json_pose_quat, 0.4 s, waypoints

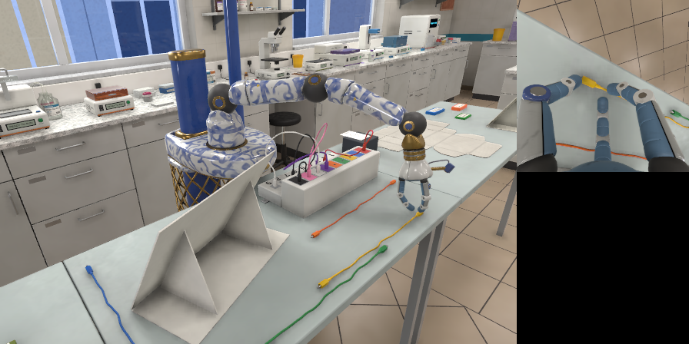R 706 241 42, 25 -7 -97, -3 -100 6, 34, tips 0 -43 147, 14 8 146, -13 8 146. Base. Camera 1073 -686 593, -70 58 -42, 65 76 -4
{"arm": {"position": [0.706, 0.241, 0.042], "rotation": [0.034, 0.992, -0.009, 0.125], "gripper": 0.034, "thumb": [0.000, -0.043, 0.147], "index": [0.014, 0.008, 0.146], "middle": [-0.013, 0.008, 0.146]}, "base": [0.000, 0.000, 0.000]}

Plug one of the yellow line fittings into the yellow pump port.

{"arm": {"position": [0.706, 0.240, 0.019], "rotation": [0.032, 0.991, -0.010, 0.126], "index": [0.014, 0.008, 0.147], "middle": [-0.013, 0.007, 0.147]}}
